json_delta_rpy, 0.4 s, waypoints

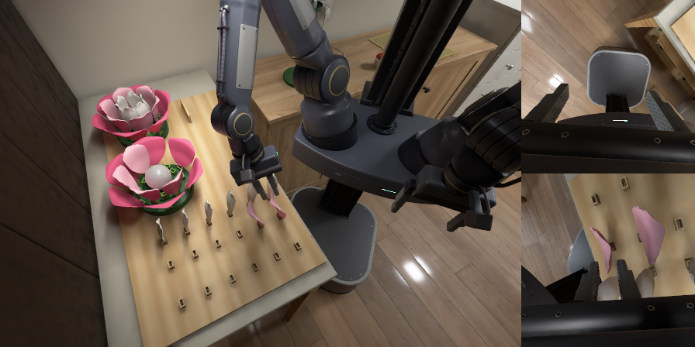R 327 -229 124, 2 41 -91, 53 -78 -34, 23. L 302 101 203, 0 0 -100, 0 -100 0, 100. Base. Camera 666 -121 684, -55 -22 -80, -39 92 2

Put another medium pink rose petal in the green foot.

{"right": {"position": {"x": 0.4, "y": 13.4, "z": -29.9}}, "left": {"position": {"x": 0.0, "y": -0.6, "z": 0.1}, "rotation": {"roll": -0.1, "pitch": -0.1, "yaw": -0.1}}, "base": {"forward": -0.2, "left": -0.4, "turn_left": 0.1}}
